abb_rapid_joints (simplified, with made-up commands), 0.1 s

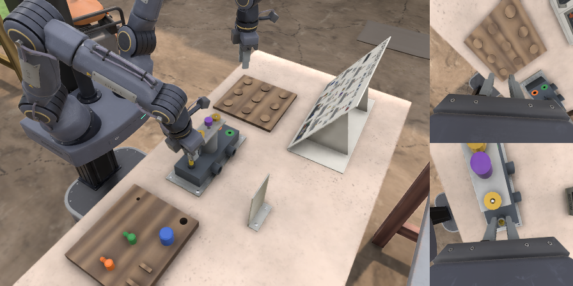R joints -24 33 -16 88 3 58 108, 511 -93 105, 4 25 -97, 99 -17 0, 19. L joints -6 16 -7 88 -19 76 -131, 459 286 176, 0 0 -100, 72 -70 0, 31. Torso joints 436. Base. Camera 890 -570 806, -36 57 -73, 84 54 1
T_ROB_R: MoveAbsJ [-23.9,33.2,-15.8,87.9,3.4,58.3,108.3], v10, fine, tool0;
T_ROB_R: g_MoveTo 19.0;
T_ROB_L: MoveAbsJ [-5.6,16.3,-7.0,88.0,-18.7,76.0,-130.8], v10, fine, tool0;
T_ROB_L: g_MoveTo 31.0;
Set_torso [435.7];
Set_base [0.0,0.0,0.0];

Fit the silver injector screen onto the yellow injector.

T_ROB_R: MoveAbsJ [-23.8,33.4,-15.8,88.3,3.4,57.8,108.2], v20, fine, tool0;
T_ROB_R: g_MoveTo 15.1;
